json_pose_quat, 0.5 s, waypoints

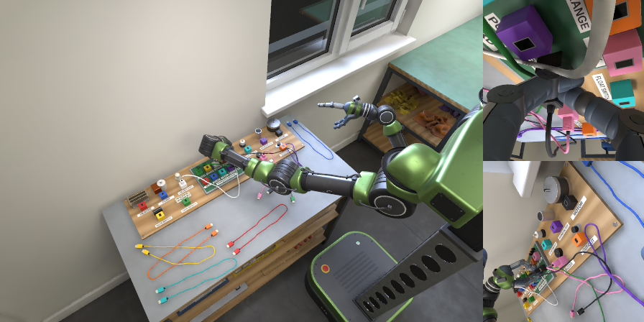R 561 -70 1025, 69 37 -62, -44 -46 -77, 126, tips 0 -75 145, 12 74 146, -12 74 146. L 704 358 865, -24 -43 -87, 87 -49 0, 0, tips 0 2 141, 12 7 141, -12 -20 149. Base. Camera -48 812 1995, 51 -33 -79, -56 -83 -2
{"right": {"position": [0.561, -0.070, 1.025], "rotation": [0.351, -0.815, 0.381, -0.260], "gripper": 0.126, "thumb": [0.000, -0.075, 0.145], "index": [0.012, 0.074, 0.146], "middle": [-0.012, 0.074, 0.146]}, "left": {"position": [0.704, 0.358, 0.865], "rotation": [0.129, 0.835, 0.488, -0.218], "gripper": 0.000, "thumb": [0.000, 0.002, 0.141], "index": [0.012, 0.007, 0.141], "middle": [-0.012, -0.020, 0.149]}, "base": [0.000, 0.000, 0.000]}

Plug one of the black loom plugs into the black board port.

{"right": {"position": [0.562, -0.070, 1.025], "rotation": [0.351, -0.815, 0.381, -0.259], "middle": [-0.012, 0.074, 0.147]}, "left": {"position": [0.703, 0.356, 0.855], "rotation": [0.094, 0.841, 0.496, -0.195], "thumb": [0.000, -0.026, 0.120], "index": [0.012, 0.024, 0.129], "middle": [-0.012, 0.019, 0.128]}}
